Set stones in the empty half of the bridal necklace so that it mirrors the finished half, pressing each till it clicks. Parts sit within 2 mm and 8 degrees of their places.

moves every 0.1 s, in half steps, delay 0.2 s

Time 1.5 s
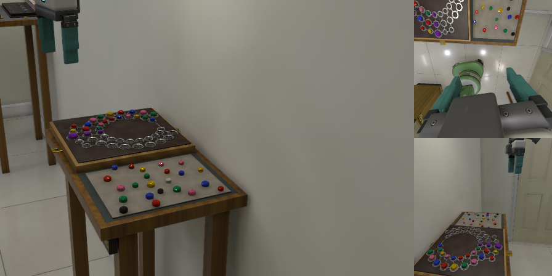C523 R426566518500600500565500424094e360525467

hold
B500497500
B499490500
B498481500
B497473500
B496465500
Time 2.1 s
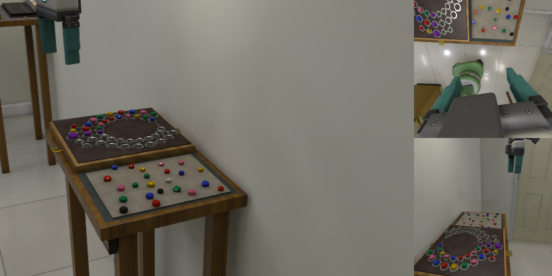C523 R428566516500600499565500424094e361525465

B496459501
B496456501
B495454500
B495454500
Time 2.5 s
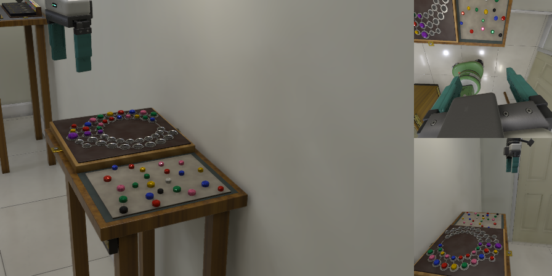C523 R437566503500600500565500424094e369525453

B495456500
B496461500
B497468500
B498475501
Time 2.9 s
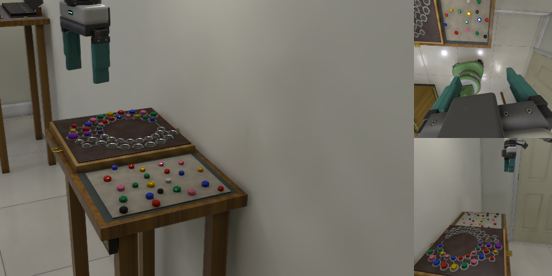C523 R449566485500600500565500424094e383525434

B498484501
hold
hold
hold
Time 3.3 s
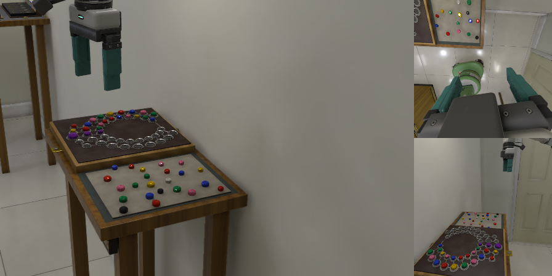C523 R453566479500600500565500424094e387525428

hold
hold
hold
R498504512500500500460
R499510526500502500460
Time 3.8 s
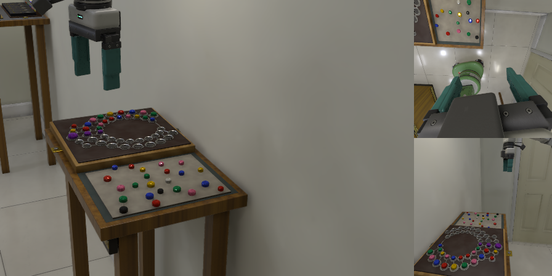C523 R453566480500600500565500424094e387525428

R498518546500502500460
R498522560500502500500
R497530576500502500500
R497534588500502500460e551492530
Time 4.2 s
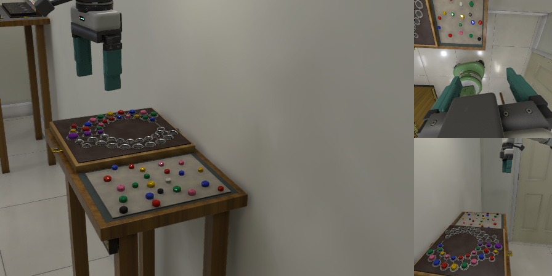C523 R453568485500600500565500424094e389525429

R495536594500504500460e555490536
R495536594502504500460e557492540
R495536594502502500460e569520540
R495536594502502500500e577538543
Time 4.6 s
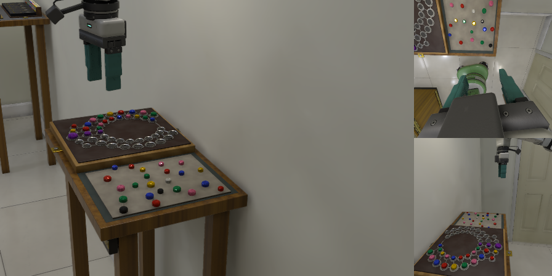C523 R452575503500600499563499422061e400523435

R495538596
R495536594500502500500
R495536594500502500500
R497536594500504500500
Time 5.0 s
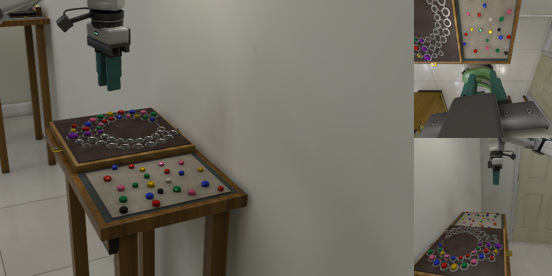C523 R451583522500600500562500421025e415528445

R497536594
R495534590502502498500e550508572
R497528578502502498500e540506565
R496522562e532508555
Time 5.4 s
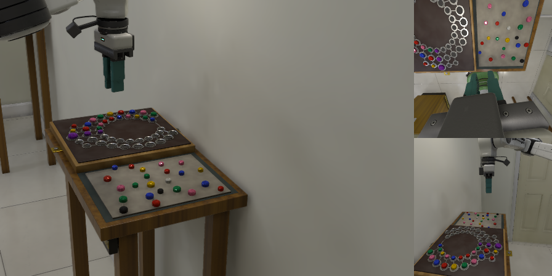C523 R450591542499600499560500420021e428530460

R497516542500502500500e521508537
R499510526e513506522
R500504510502502500500e504502508
hold
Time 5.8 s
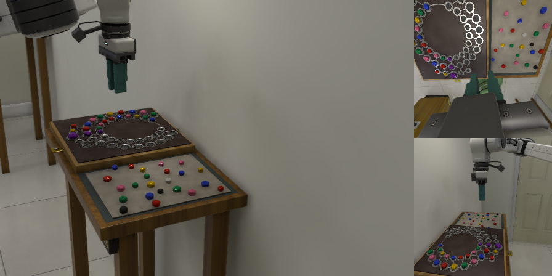C523 R449596556500600499559500419021e435531472

hold
hold
R506494494
R516494485
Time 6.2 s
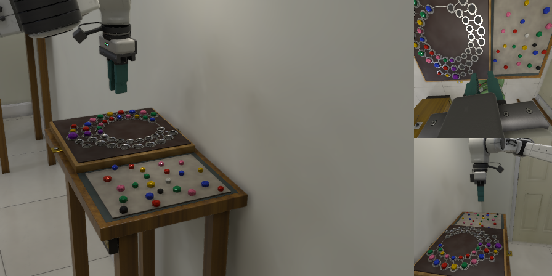C523 R449597557500600500558500419021e436531472

R529504475
R539522467
R545544461
R547560458
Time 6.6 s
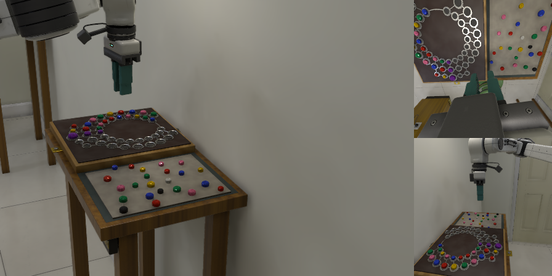C523 R454597554500600500558500419021e435532470

R543574463e499542480
R533580469e502544488
R525586475e502548488
R519588481e504554494
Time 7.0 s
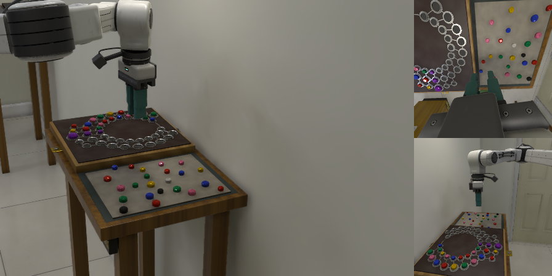C523 R463610546500600500558500419021e434540465

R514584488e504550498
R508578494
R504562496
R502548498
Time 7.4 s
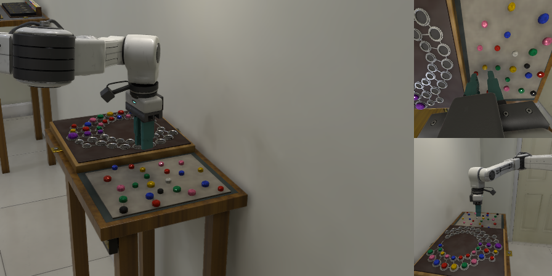C523 R467628542500600500558500419021e435551464

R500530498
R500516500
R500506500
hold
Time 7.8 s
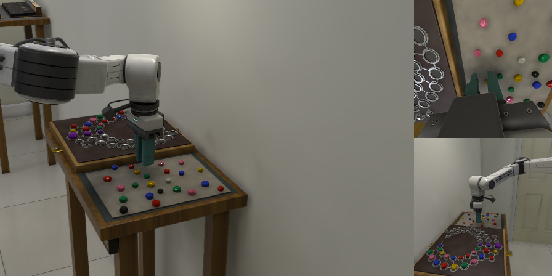C523 R467638542500600500558500419021e436558464

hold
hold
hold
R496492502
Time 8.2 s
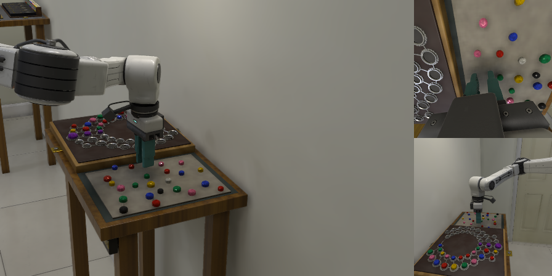C523 R467638542500600500558500419021e436559464

R488488506
R476490511
R468496515e504492504
R470502515
R476508513
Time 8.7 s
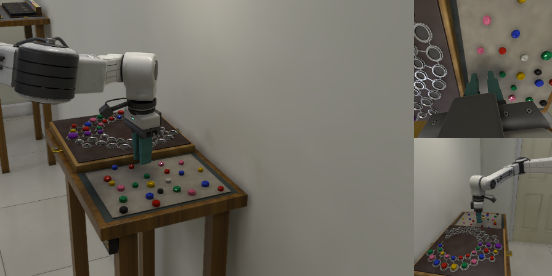C523 R465637543500600500558500419021e436558464

R486512508
R494510504
R500506500
hold
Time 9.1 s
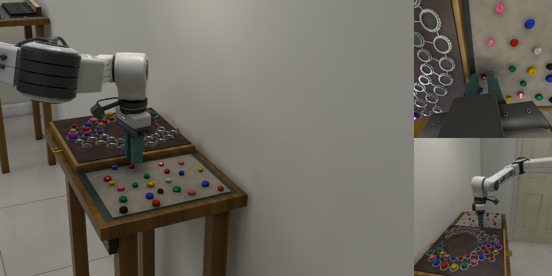C523 R460638546500600500558500419021e436558465

hold
hold
R500508498
R500514498
R500514498
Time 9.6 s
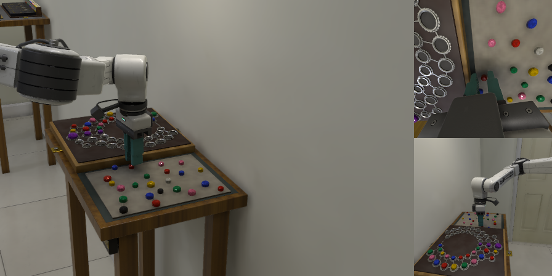C523 R460639546500600500558500419021e436559465

R500508500
hold
hold
R500500500500500500479
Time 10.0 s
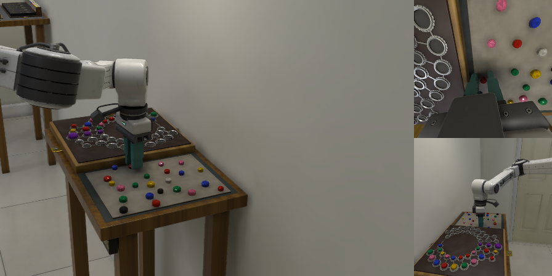C523 R460641545500600500558500419021e436561465

hold
hold
hold
hold
hold
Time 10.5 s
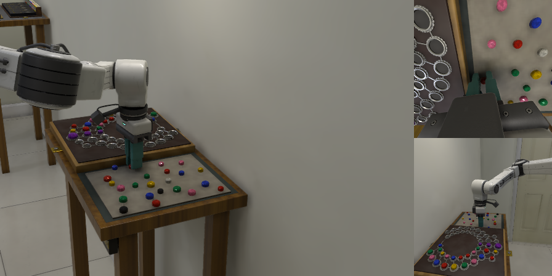C523 R460642545500600500558500419014e436561465

R500496500
R500482500
R496466500
R486452506
R472446515
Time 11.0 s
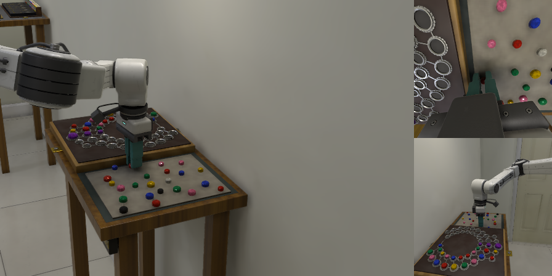C523 R460640545500600500558500419013e436560465

R449452530e506466514
R427464540e511472524
R417478547
R415490547
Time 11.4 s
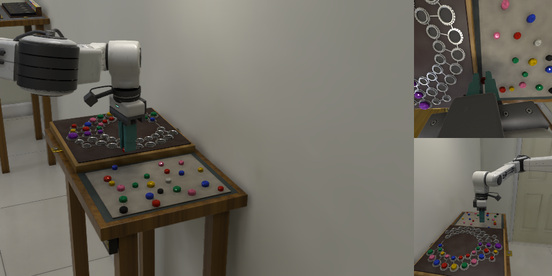C523 R452629550500600500558500419013e437553467

R419502545
R427512540
R445520530
R465524519e511516526
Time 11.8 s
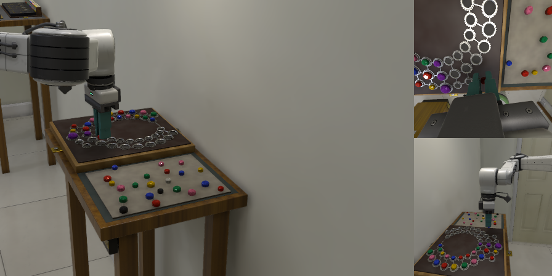C523 R437628558500600500558500419013e440553473

R482520509
R494514504
R498508500
R500502500
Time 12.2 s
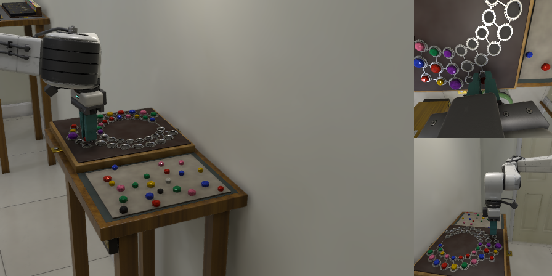C523 R429632563500600500558500419013e442557479

hold
hold
R502504500
R502510500
R500516500
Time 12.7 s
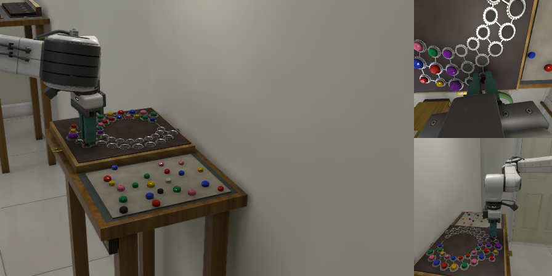C523 R428633563500600500558500419013e442558479

R498518500
R498522500
R500524500
R500514500
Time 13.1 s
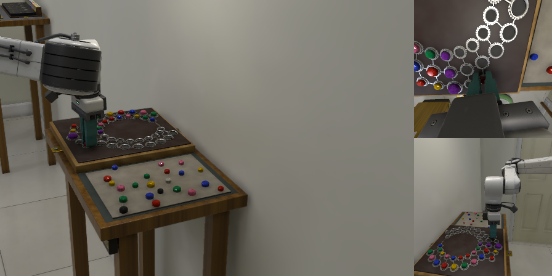C523 R429636563500600501558500419013e442560480

R500500498
R500496498
hold
R500494500
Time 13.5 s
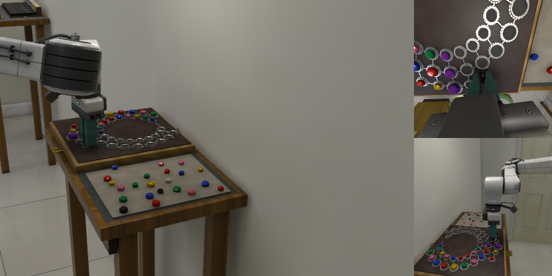C523 R429636563500600500558500419013e442560480

hold
hold
hold
R500492500
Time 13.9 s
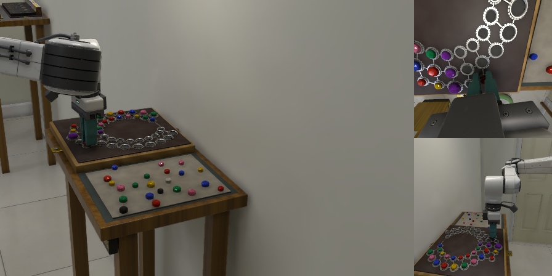C523 R429635563500600500558500419013e442560479

R500484500
R498486498
hold
R500500500
hold
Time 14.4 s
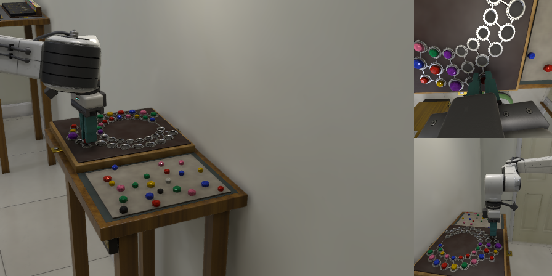C523 R429633563500600500558500419013e442558479

hold
R500504500
R500510500
R500512502e502498506
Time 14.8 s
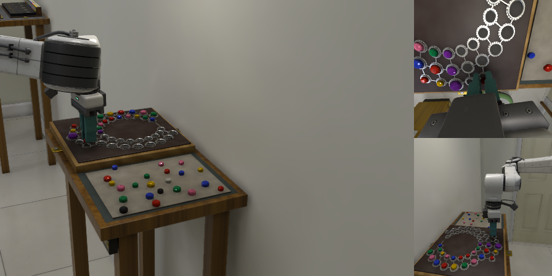C523 R429633563500600500558500419013e442558479

R500510502500500500510e502500508
R500506500500500500505
hold
hold
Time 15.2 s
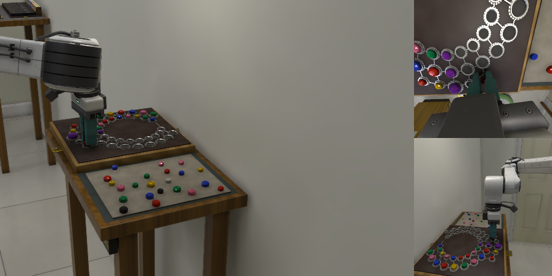C523 R429635563500600500558500419013e442559480

R500498500
R500492500
R500486500
R500488500
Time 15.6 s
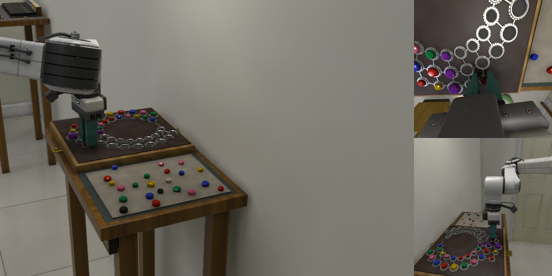C523 R429635563500600500558500419018e442559480

hold
hold
R500498498500500500482
hold
